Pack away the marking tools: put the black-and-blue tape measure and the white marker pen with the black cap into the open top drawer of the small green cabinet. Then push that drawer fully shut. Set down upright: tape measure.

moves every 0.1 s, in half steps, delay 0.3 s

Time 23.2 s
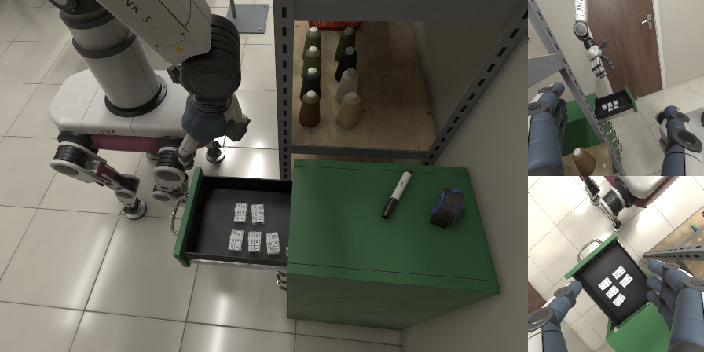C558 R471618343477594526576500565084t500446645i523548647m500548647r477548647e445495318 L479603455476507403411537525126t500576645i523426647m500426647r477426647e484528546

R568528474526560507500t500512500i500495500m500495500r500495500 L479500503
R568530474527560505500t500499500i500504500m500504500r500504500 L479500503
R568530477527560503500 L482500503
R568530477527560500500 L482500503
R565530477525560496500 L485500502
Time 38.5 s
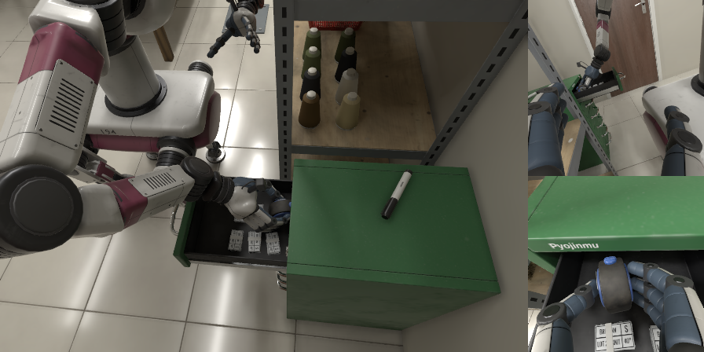C558 R498676336576565497496501400042t500469645i523528646m500529646r477529646e424580293 L469648456475507403411537525126t500576645i523426647m500426647r477426647e485589570

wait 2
R487494499
R469482499
R456468499498498499500
R450456499500496497500
R466444499501486493500
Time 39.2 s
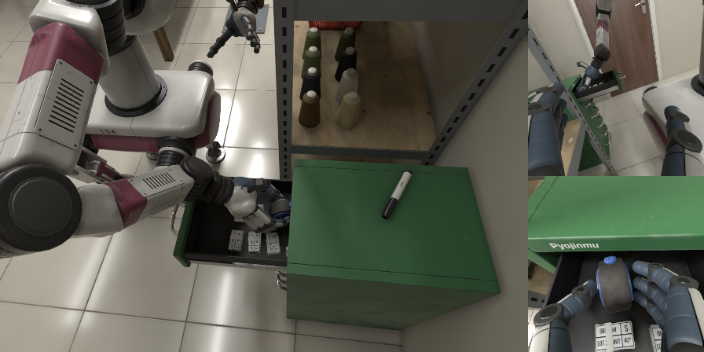C558 R496675336576565497496501400045t500468644i523530647m500530646r477530646e420578293 L469648456475507403411537525126t500576645i523426647m500426647r477426647e485589570

R489432501501474487500
R514428499500466484500
R532432497502464486500
R552442490501464490500
R571450486500462494500
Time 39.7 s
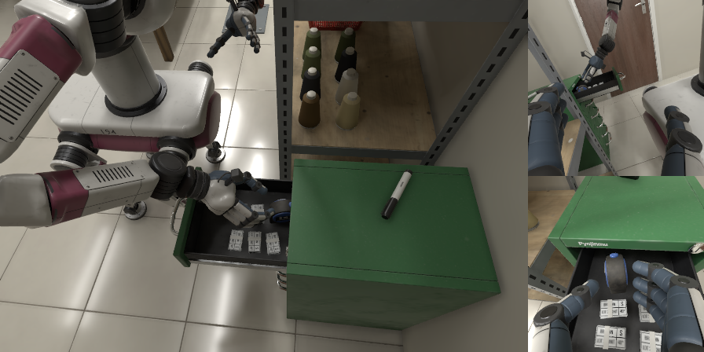C558 R489660337580560507509500400045t500468644i523530647m500530646r477530646e395570298 L469648456475507403411537525126t500576645i523426647m500426647r477426647e485589570

R588456482500462497500
R598460480501462498500
R604466482500462500500
R608474486496464502500
R610484493493468505500
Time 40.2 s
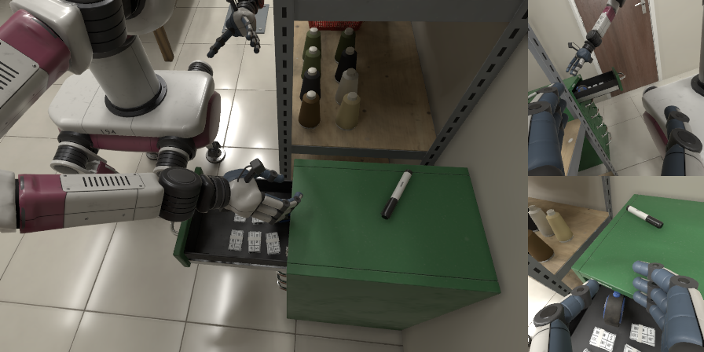C558 R506646334576555535542499409045t500468644i523530647m500530646r477530646e400571296 L469648456475507403411537525126t500576645i523426647m500426647r477426647e485589570

R612494500493470508500
R611504504492472509500
R612512508489476509500
R608520510486478509500
R604522515485480508500
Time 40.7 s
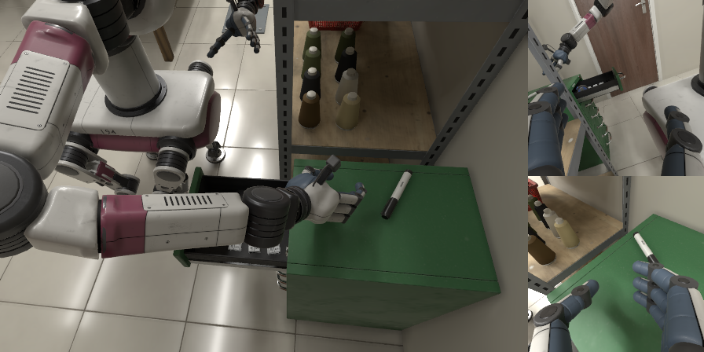C558 R535642332559559555569499427045t500468644i523530647m500530646r477530646e432575293 L469648456476507403411537525126t500576645i523426647m500426647r477426647e485589570

R587522513486486507500
R566518510490490505500
R539510505495494503500
hold
R501500498
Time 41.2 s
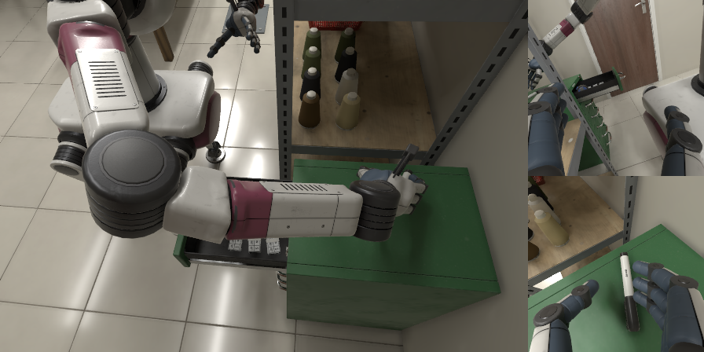C558 R561647336544569557581498441045t500468644i523530647m500530646r477530646e463577302 L469648456476507403411537525126t500576645i523426647m500426647r477426647e485589570

hold
R500502500
hold
hold
R500502497
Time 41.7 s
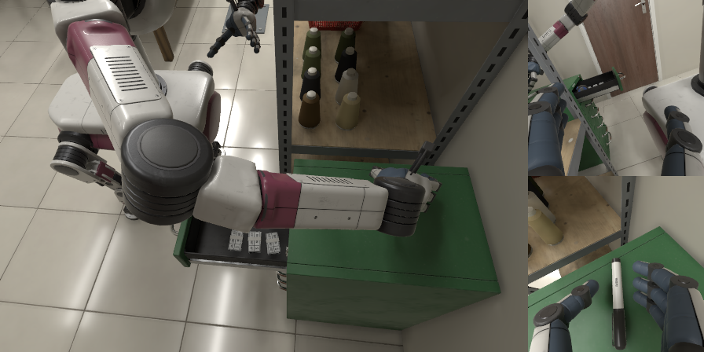C558 R564648336542571557582497443045t500468644i523530647m500530646r477530646e466577303 L469648456475507403411537525126t500576645i523426647m500426647r477426647e485589570

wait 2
Rt500501500i500499500m500499500r500502500
Rt500506501i500494500m500494501r500519501
hold
Rt500505500r500519500
Rm500498500r500519498
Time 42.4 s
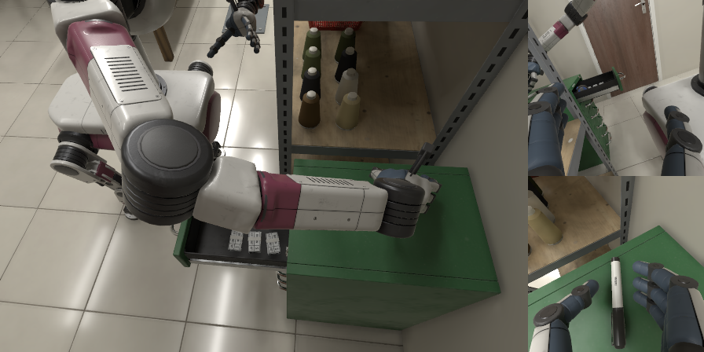C558 R564648336542571557582497443044t500468645i523530647m500530646r477532647e466578303 L469648456475507403411537525126t500576645i523426647m500426647r477426647e485589570

Rr500519497
Rr500519496
Rr500519494
Rr500518494
Rr500514495
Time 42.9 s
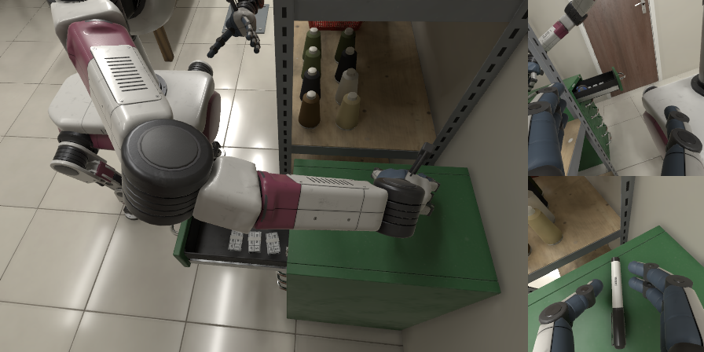C558 R564648336542571557582497443033t500474645i523525647m500525647r477563646e466578303 L469648456475507403411537525126t500576645i523426647m500426647r477426647e485589570

Rr500510496
Rr500508496
Rr500507497
Rr500506497
Rr500505498
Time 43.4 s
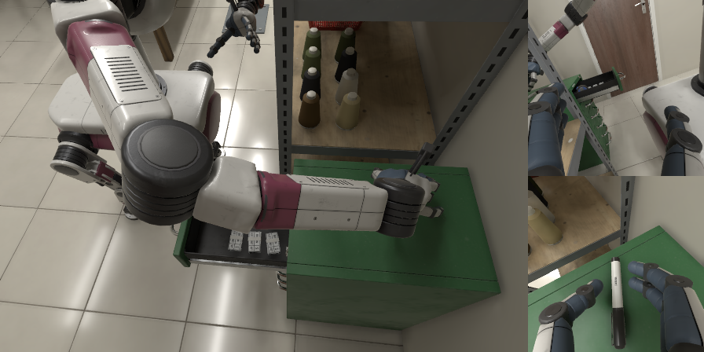C558 R564648336542571557582497443033t500474645i523524647m500525647r477585639e466578303 L469648456475507403411537525126t500576645i523426647m500426647r477426647e485589570

Rr500505498
R500498503r500505498
Rr500505497
R500500500r500506496
Rr500506495
Rr500505496
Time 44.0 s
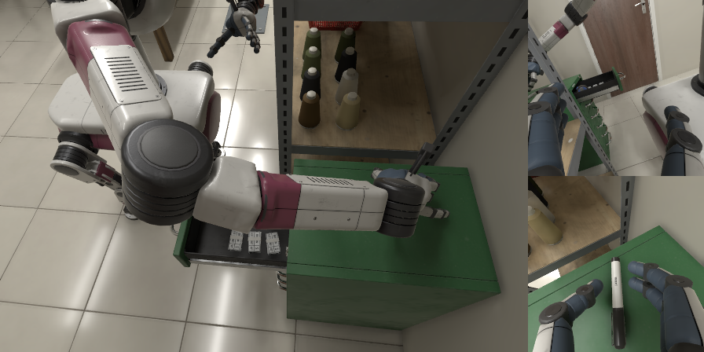C558 R564648337542571557582497443033t500474645i523524647m500525647r477597633e466577303 L469648456475507403411537525126t500576645i523426647m500426647r477426647e485589570

R502506504
R506518508500502500500
R509528514499504502500
R509534514499504502500
R506530511498504499500
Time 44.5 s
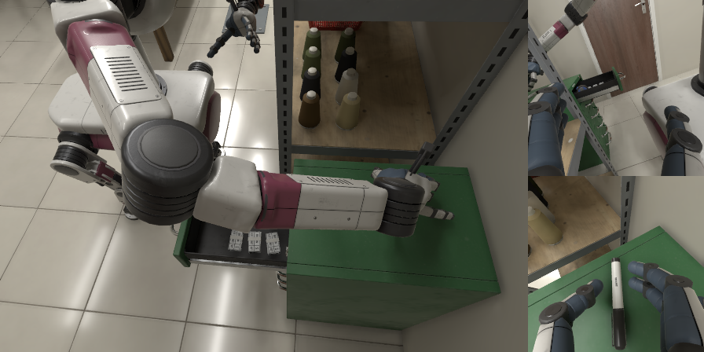C558 R564649337542571557582497443033t500474645i523524647m500525647r477603628e467578303 L469648456475507403411537525126t500576645i523426647m500426647r477426647e485589570

R505524507
R502516501
R500508500
hold
hold
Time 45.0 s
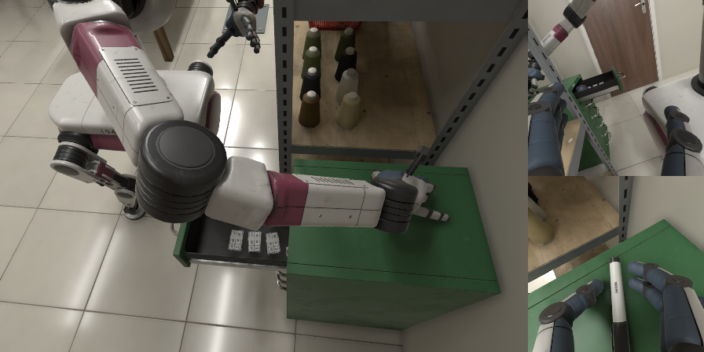C558 R566656340544571555580497441033t500474645i523524647m500525647r477603628e469581305 L469648456475507403411537525126t500576645i523426647m500426647r477426647e485589570

Rm500490500
Rt500517500m500488499
Rt500516501m500488499
Rt500514500m500487498
Rm500488497
Rm500486496
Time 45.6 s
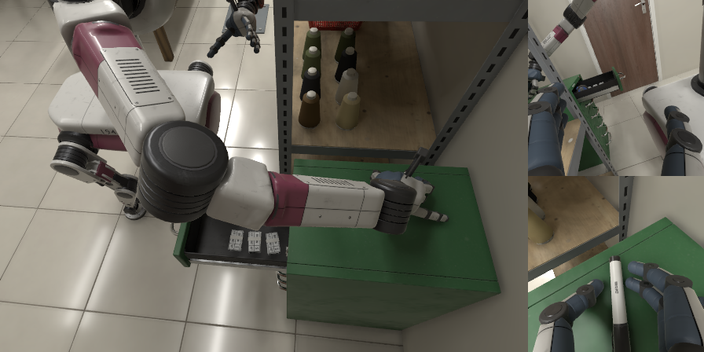C558 R566656340544571555580497440019t500479645i523524647m500516647r477603628e469581305 L469648456475507403411537525126t500576645i523426647m500426647r477426647e485589570

hold
Rm500488496
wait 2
R493482502
R483462501
R458454503503496500500
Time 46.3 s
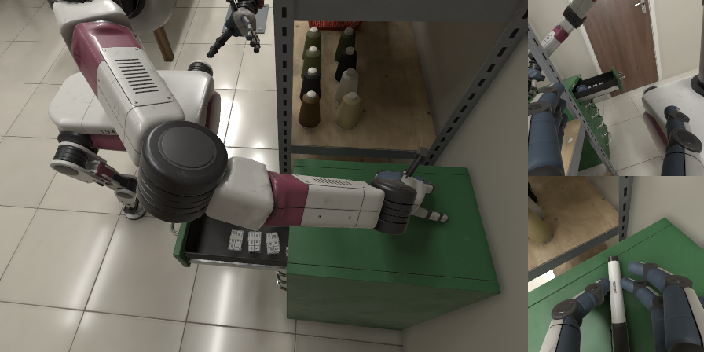C558 R566656339544571555580497440011t500484647i523524647m500513647r477603628e469581305 L469648456475507403411537525126t500576645i523426647m500426647r477426647e485589570

R429466502504492498500
R409484500505490497500
R398494501505490497500
R394500503505488497500
R394500503505488497500
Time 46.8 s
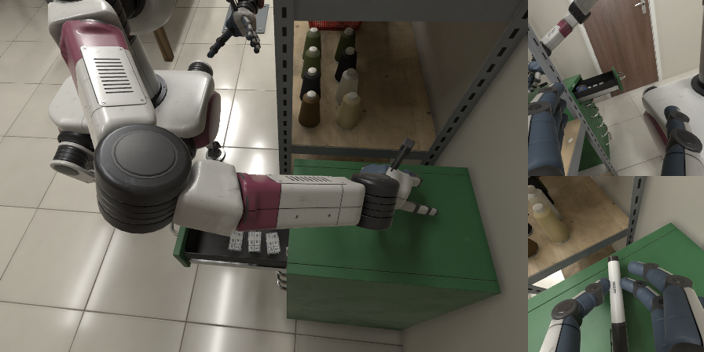C558 R550648340542569559583497444011t500484647i523524647m500513647r477603628e455575298 L469648456475507403411537525126t500576645i523426647m500426647r477426647e485589570

R395502501506488500500
R394502500506488500500
R394504500503488500500
R394506500503488500500
R397510500502486501500
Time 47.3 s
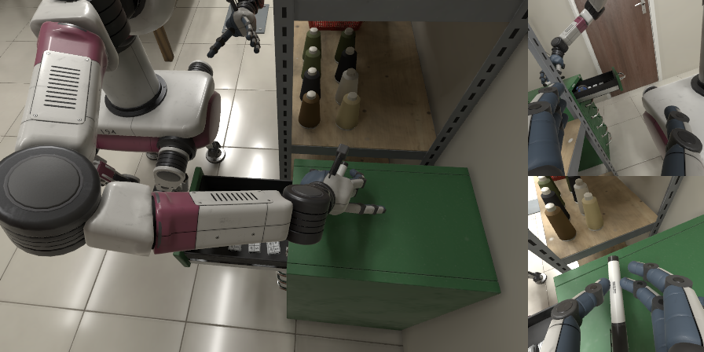C558 R522648340538565565588497452011t500484647i523524647m500513647r477603628e431575293 L469648456475507403411537525126t500576645i523426647m500426647r477426647e485589570

R396514497497486503500
R396516497496486505500
R396516497495488503500
R402516496495488503500e434484517
R408516496495488503500e442484518
